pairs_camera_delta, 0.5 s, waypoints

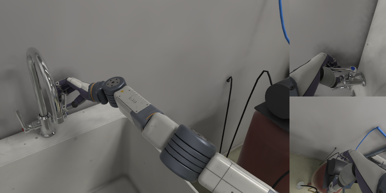R 517 -114 879, -3 79 62, -25 -60 76, 96, tips 15 -12 123, 21 106 124, 4 106 125, -13 107 122, -28 104 102. L -279 25 954, -82 56 13, 42 74 -53, 19, tips 16 -28 125, 21 -62 125, 4 -62 126, -12 -63 122, -28 -90 109. Base. Camera 1576, 3 -79 -62

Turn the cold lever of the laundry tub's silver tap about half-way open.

R: position x=+0 y=+0 z=+0 | L: position x=+6 y=+7 z=-8 rotation rx=+5.5 ry=-2.3 rz=+3.1 grip=-19 thumb thumb_x=-1 thumb_y=-8 thumb_z=+0 index index_x=+0 index_y=+11 index_z=+0 middle middle_x=+0 middle_y=+11 middle_z=+0 ring ring_x=+0 ring_y=+11 ring_z=+0 little little_x=+0 little_y=+1 little_z=+0 | base forward=+0 left=+0 turn_left=+0.0
